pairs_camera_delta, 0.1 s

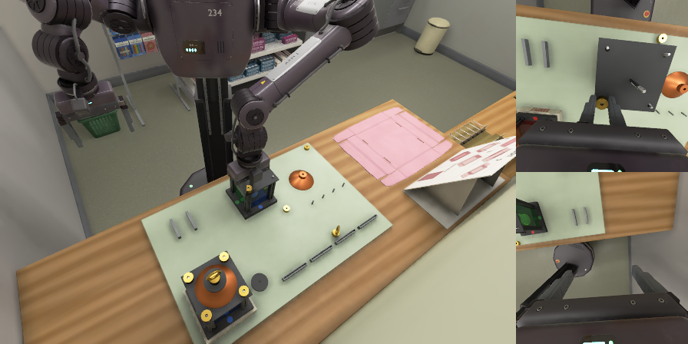R -377 -95 657, -6 63 78, -86 36 -35, 110. L -30 46 804, -6 62 78, 83 -41 39, 22. Base. Camera 818, 6 -62 -78

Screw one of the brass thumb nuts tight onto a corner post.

R: position x=+0 y=+0 z=+0 | L: position x=+1 y=+0 z=-1 rotation rx=-1.5 ry=+17.5 rz=+21.8 grip=-10 | base forward=+0 left=+0 turn_left=+0.0
